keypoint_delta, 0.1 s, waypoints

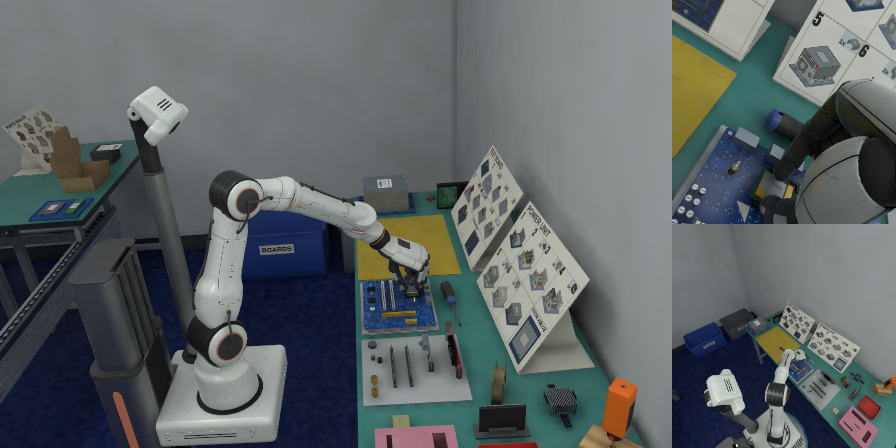R 138 1009 1513, 3 100 8, 100 -3 -5, 7, tips 22 46 176, 22 85 177, 9 63 91, -14 59 82, -31 59 74. Base. Camera 1048, -4 46 89, 100 9 0

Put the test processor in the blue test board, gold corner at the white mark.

R500502500503500499494500501t501503499i500498499m500500500r500500500l501500500 B500500500
